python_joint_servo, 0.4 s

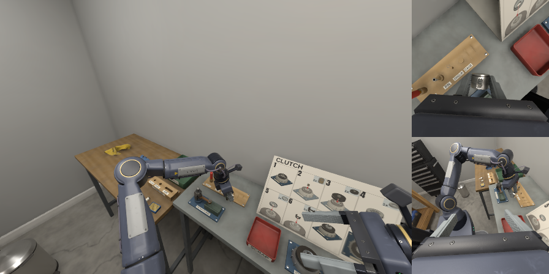R joints -45 -9 -28 108 33 73 109, 310 -58 1226, -3 84 -54, 98 -8 -17, 110. L joints 46 44 70 97 124 -63 -13, 519 194 983, 22 -26 -94, -76 -65 0, 40. Torso joints 511. Base. Camera 51 48 1554, 76 46 -46, 52 -86 0
right.servo_j([-0.782, -0.162, -0.487, 1.877, 0.577, 1.279, 1.907])
right.gripper.move(0.110)
left.servo_j([0.797, 0.769, 1.213, 1.693, 2.164, -1.100, -0.222])
left.gripper.move(0.040)
torso.move(0.511)
base.move(0.000, 0.000, 0.000)

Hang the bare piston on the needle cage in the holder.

left.servo_j([0.928, 0.804, 1.327, 1.713, 2.228, -1.199, -0.593])
left.gripper.move(0.000)
